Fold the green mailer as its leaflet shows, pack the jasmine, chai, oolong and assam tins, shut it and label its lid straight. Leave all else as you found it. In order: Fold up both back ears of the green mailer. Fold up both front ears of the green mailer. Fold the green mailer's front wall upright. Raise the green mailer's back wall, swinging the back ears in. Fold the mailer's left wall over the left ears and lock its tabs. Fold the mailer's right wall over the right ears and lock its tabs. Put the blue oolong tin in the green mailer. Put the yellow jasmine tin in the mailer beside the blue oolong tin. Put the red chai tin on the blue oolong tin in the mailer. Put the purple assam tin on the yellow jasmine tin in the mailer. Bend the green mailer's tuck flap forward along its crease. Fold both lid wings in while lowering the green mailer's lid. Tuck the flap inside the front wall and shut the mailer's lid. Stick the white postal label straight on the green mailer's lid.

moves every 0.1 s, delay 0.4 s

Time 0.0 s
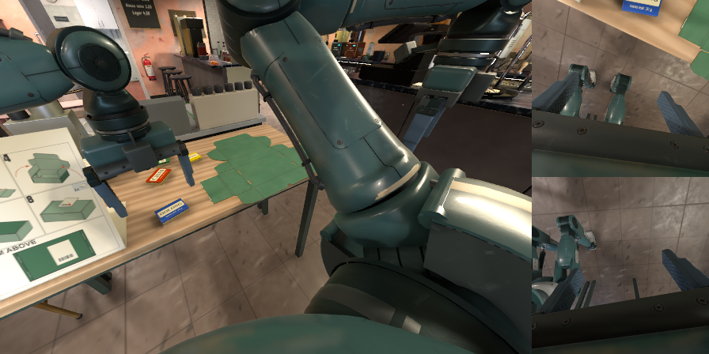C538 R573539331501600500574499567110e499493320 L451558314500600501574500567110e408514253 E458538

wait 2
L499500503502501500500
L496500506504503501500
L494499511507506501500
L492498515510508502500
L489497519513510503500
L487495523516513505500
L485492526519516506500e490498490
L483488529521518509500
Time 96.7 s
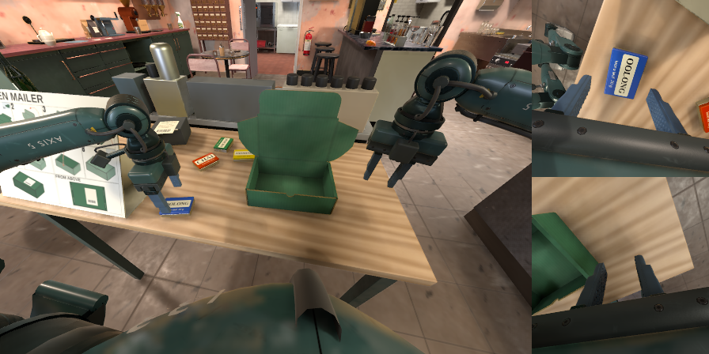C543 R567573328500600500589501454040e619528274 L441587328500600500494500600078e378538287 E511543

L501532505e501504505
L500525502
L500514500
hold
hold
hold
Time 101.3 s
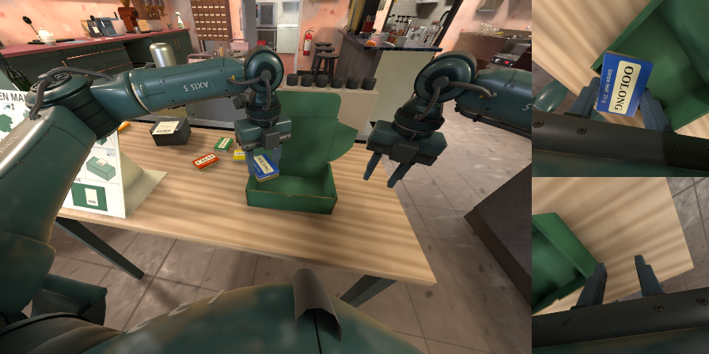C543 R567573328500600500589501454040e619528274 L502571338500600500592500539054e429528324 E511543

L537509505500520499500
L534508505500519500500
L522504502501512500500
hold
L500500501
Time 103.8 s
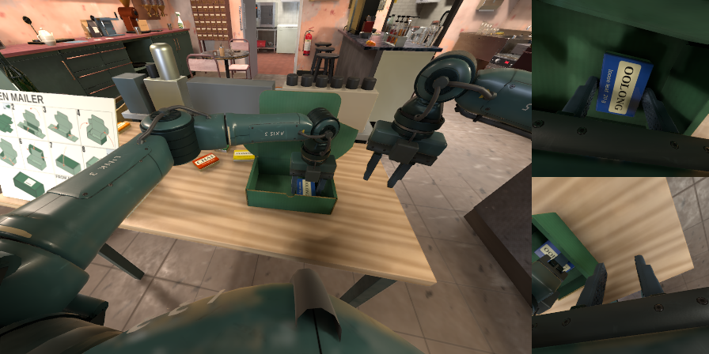C543 R567573328500600500589501454040e619528274 L531599344500600501599500487064e458542326 E511543

L499455500500500500514
L493448501500499500500
L484458501499497500500
L469473503499492500500
L456485503500488500500
L447495503500486500500
L444498503500486500500
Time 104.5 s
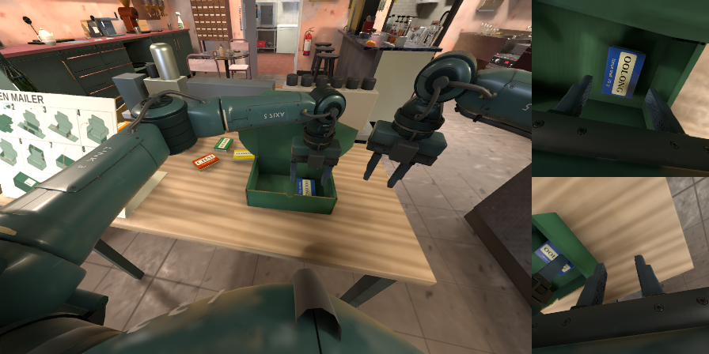C543 R567573328499600500589501454040e619528274 L530585344500600501599500487078e457535326 E511543

L442500504500485501500
L443500505499485501500
L444502508499484500500e453499486
L445504511500484500500
L446506514500483500500
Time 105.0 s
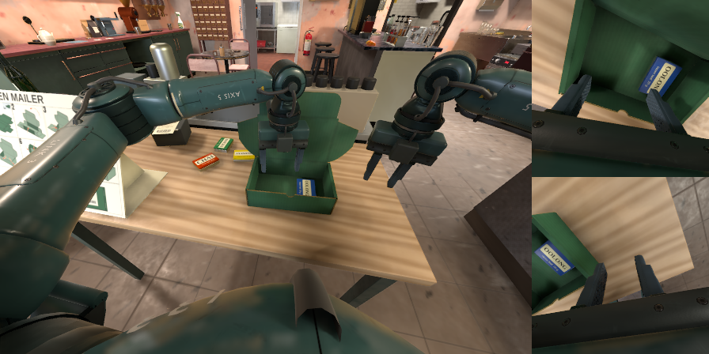C543 R567573328499600500589501454040e619528274 L508577345501600501600499507078e436532326 E511543

L446508517500482501500
L448509520500481501500
L451509523500481501500
L459509527500481500500
L469509532500481500500
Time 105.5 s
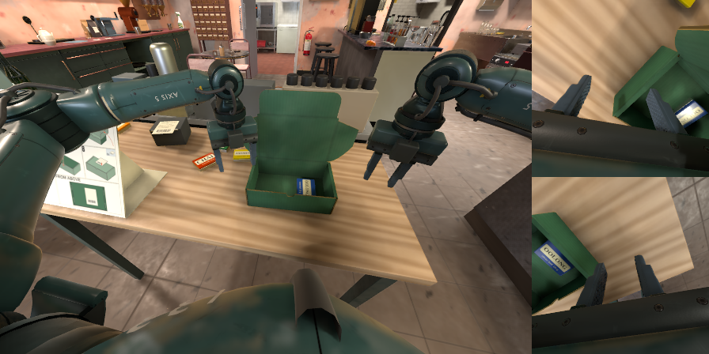C543 R567573328499600500589501454040e619528274 L479578350501600501594499535078e411532318 E511543

L479509539500480501500
R500500500 L488508543500480501500
L496507543500480500500
L503507540501480500500
L512506535501480501500
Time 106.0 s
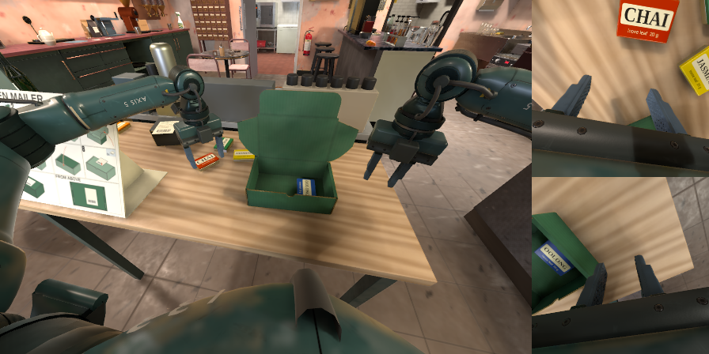C543 R567573328499600500589501454040e619528274 L456582363501600500576499565078e401535312 E511543

L521504529501480501500
L528502523501480500500
L532501517501480500500
L535501510501480500500
L538500504501480501500
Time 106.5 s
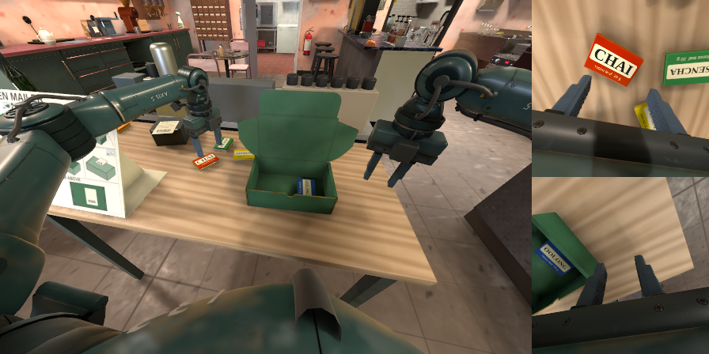C543 R567573328500600500589501454040e619528274 L453586382500600500552500586078e415537320 E511543

L538500499501480501500
L536500496500482500500
L523500497500488500500
hold
hold
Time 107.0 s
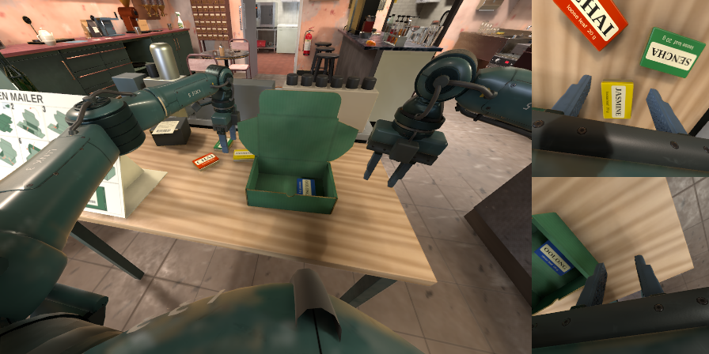C543 R567573328500600500589501454040e619528274 L471587391500600500514500599078e434537326 E511543

hold
L504514501
L506528501500501499500
L505533501
L502526500500501500500
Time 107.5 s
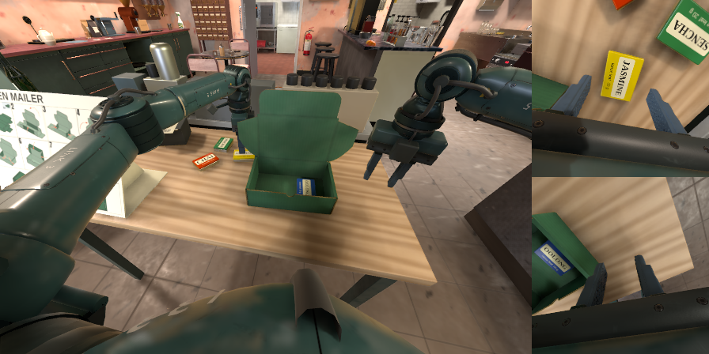C543 R567573328500600500589501454040e619528274 L481587390499600500496500600078e441536327 E511543

L501514500
hold
hold
hold
L499500500500500500495
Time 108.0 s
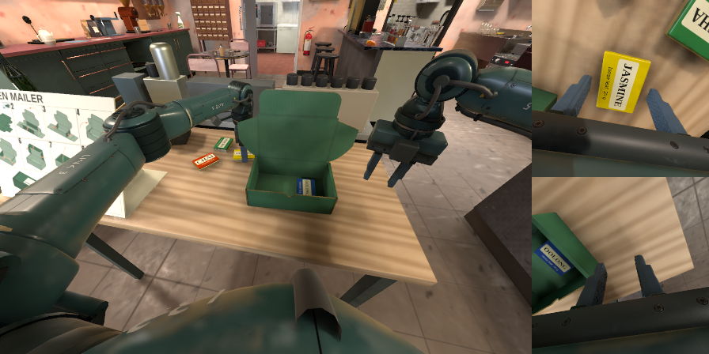C543 R567573328500600500589501454040e619528274 L482598391500600500497500600078e443542327 E511543

hold
hold
L500500500500500500495
hold
L500500500500500500495
hold
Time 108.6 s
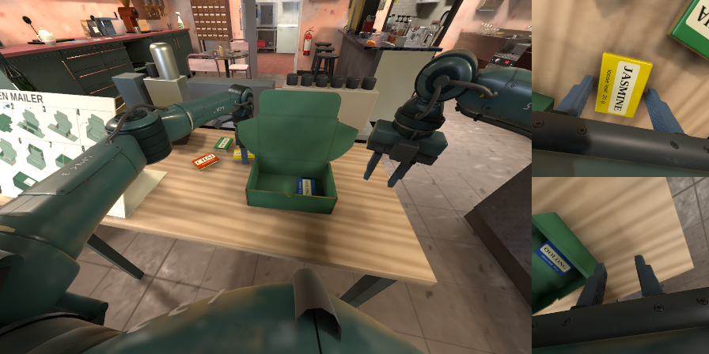C543 R567573328500600500589501454040e619528274 L482599391500600500497500600073e443543327 E511543

L500500500500500500495
hold
L500500500500500500495
hold
L500500500500500500495
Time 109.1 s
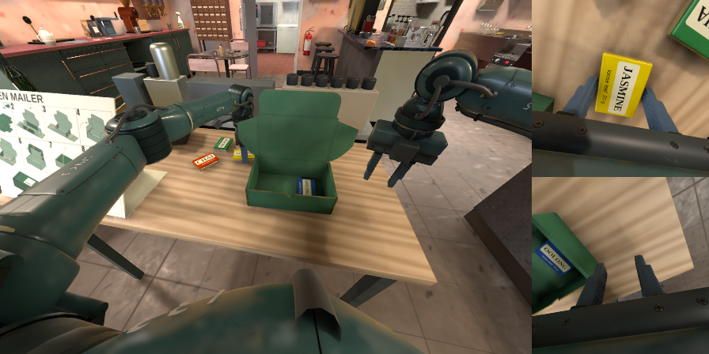C543 R567573328500600500589501454040e619528274 L482599391500600500497500600063e443543327 E511543

hold
L500500500500500500495
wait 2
L497481500500501500500
L491465501500503500500
L478467503500510500500
L466483503500516500500
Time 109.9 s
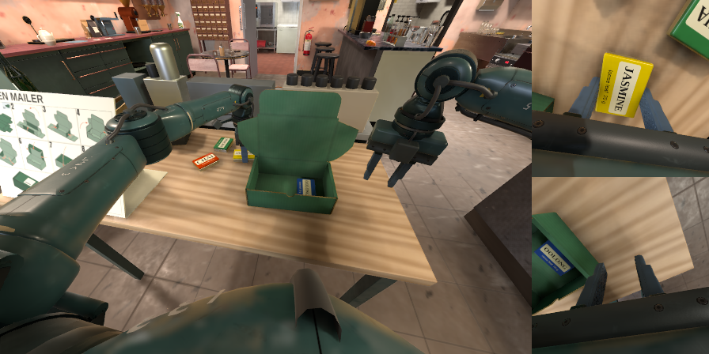C543 R567573328500600500589501454040e619528274 L482599391500600500497500600054e443543327 E511543

L459493501500519500500
L461494497500520500500
L464495490499520500500
L467495484499520500500
L472495477500520500500
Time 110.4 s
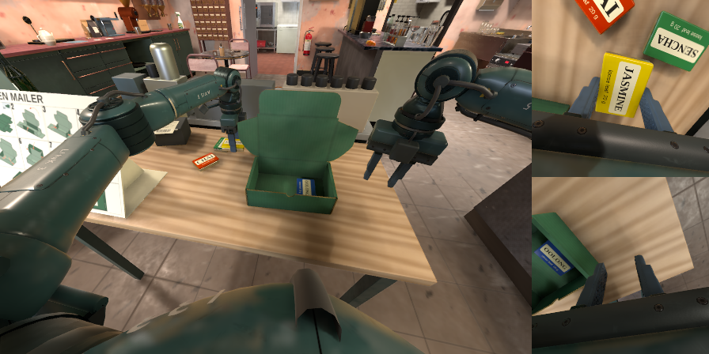C543 R567573328499600500589501454040e619528274 L472588392500600501513499599054e437537326 E511543

L479493473500519500500e461494483
L488492466499519500500
L496490461499519500500
L504488457499520500500
L510487456499520500500
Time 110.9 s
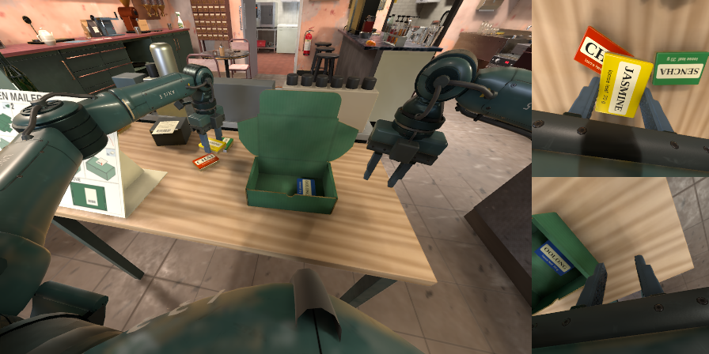C543 R567573328499600500589501454040e619528274 L455585384500600501548499588054e417536321 E511543

L518489460499520500500
L526490465499519500500
L535491471499519499500
L541493476499520499500
L546494481499520500500
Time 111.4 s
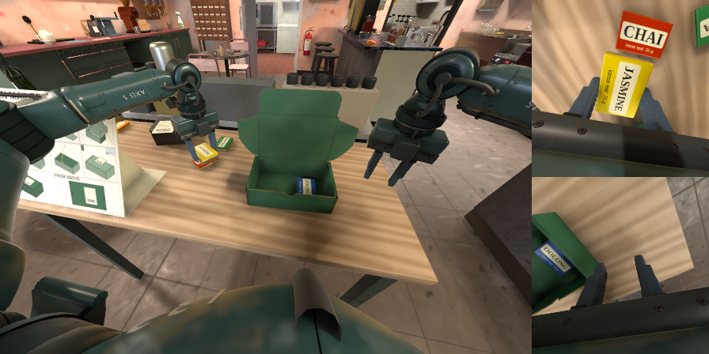C543 R567572328499600500589501454040e619528274 L455579363499600501575500566054e402533312 E511543

L547495484500520500500
L549496487500520500500
L547498490500519499500
L548500493500519499500e537495514
L547501496500519499500
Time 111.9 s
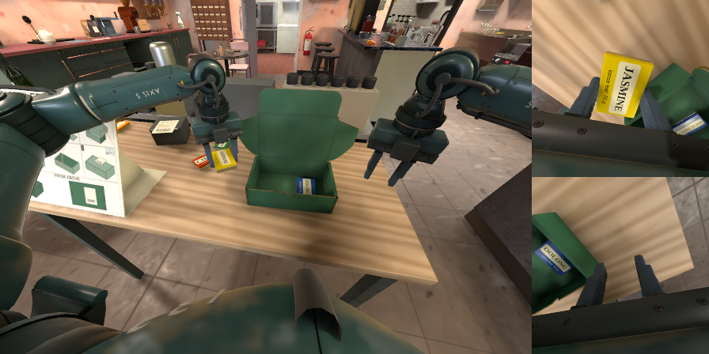C543 R567572328500600500589501454040e619528274 L472575351500600500592500539054e407532316 E511543

L548501497500520500500
L544502497500519500500
L529501498500512500500
L511500499
hold
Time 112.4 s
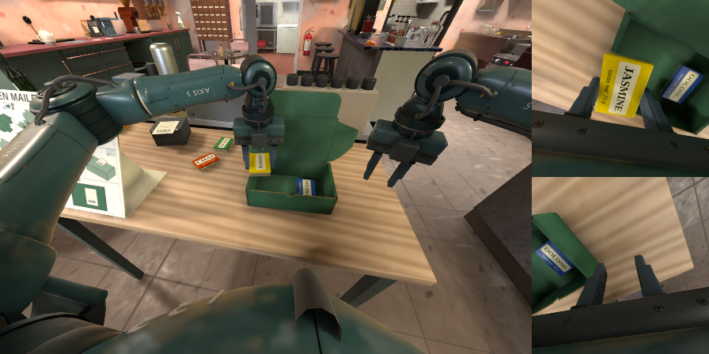C543 R567573328500600501589501454040e619528274 L499575346500600500600500501054e426530324 E511543

hold
hold
hold
L500514501
L500527503
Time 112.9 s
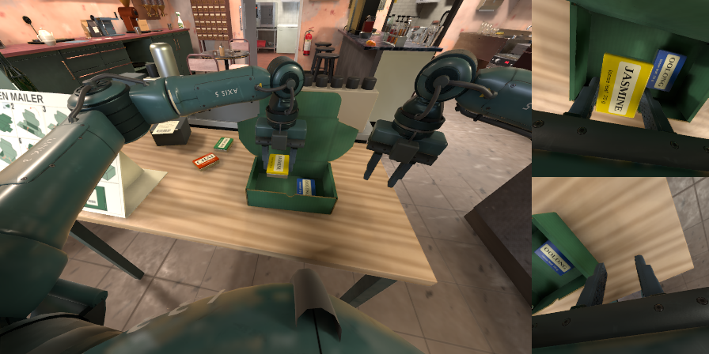C543 R567573328500600500589501454040e619528274 L509576345500600500599500486054e438530326 E511543

L500535503
L500532503
L500531503501500500500
L500529503
L500523502
L500516500
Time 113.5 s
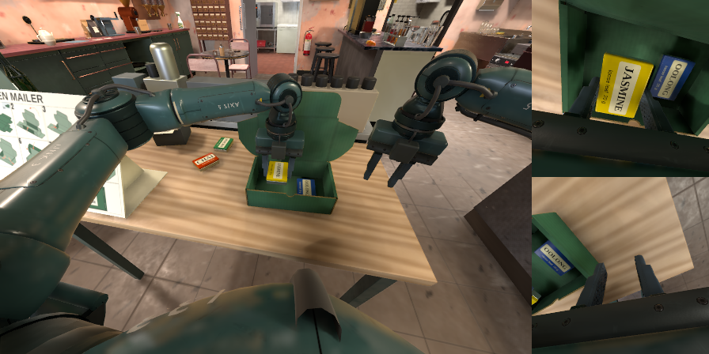C543 R567573328500600500589501454040e619528274 L509584346500600500599500487054e437535326 E511543

L500509500
hold
hold
hold
L500500500500500500510
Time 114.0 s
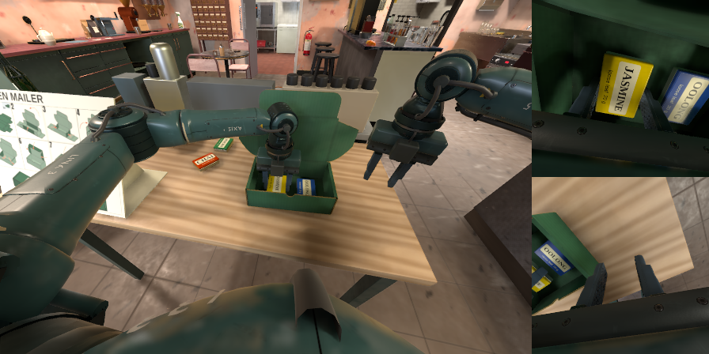C543 R567573328500600500589501454040e619528274 L509598347500600501599500487054e437541326 E511543

hold
hold
hold
hold
hold
L501477500
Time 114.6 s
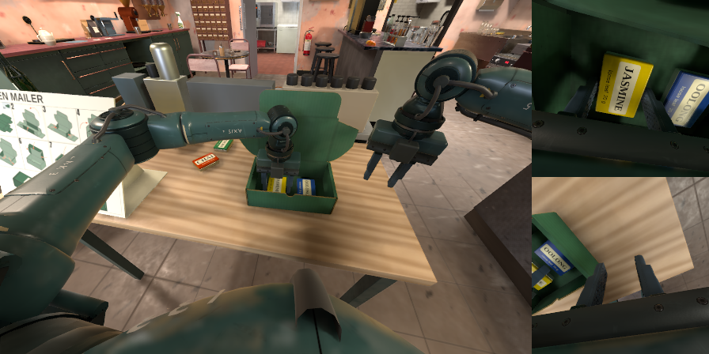C543 R567573328500600500589501454040e619528274 L509598347500600501599500487064e437542326 E511543

L500455500500500500518
L497445500
L491450500500498500500
L482456500500492499500
L473460499500485498500
L464464499500481498500
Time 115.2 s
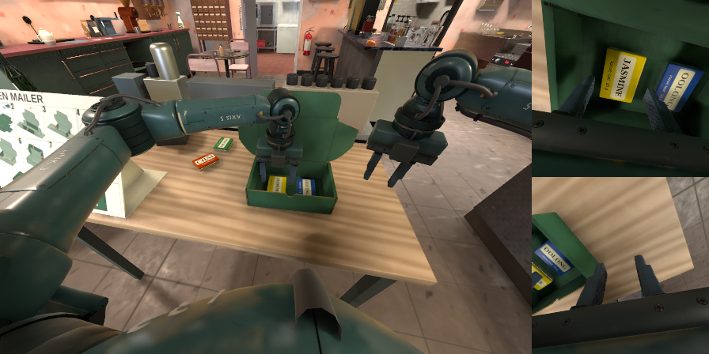C543 R567573328499600500589501454040e619528274 L509587347500600501599500487074e437538326 E511543

L461467500501481498500
L460468500501481498500e464486486
L459467500500480497500e465485484
L459467500500480498500e467487483
L460468500501481498500e469482480
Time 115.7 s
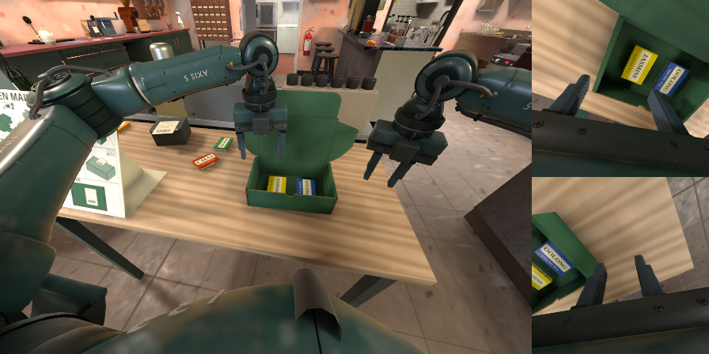C543 R567573328499600500589501454040e619528274 L497565346502600502600497508082e427528324 E511543

L460468500501481498500e470482478
L459468500501481498500e473482477
L459468500500481498500e475483476
L460468500500481498500e478483476
L460468500501481498500e480487477
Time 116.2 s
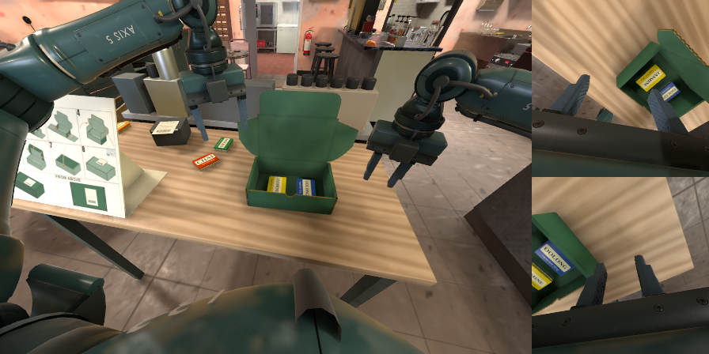C543 R567573328499600500589501454040e619528274 L476549346506600505591492541082e410520315 E511543

L459468500501481498500e482488477
L459467500501481498500e485483475
L462469499501482498500e488481475
L476481499501488499500e493488484
L490493500e498495494
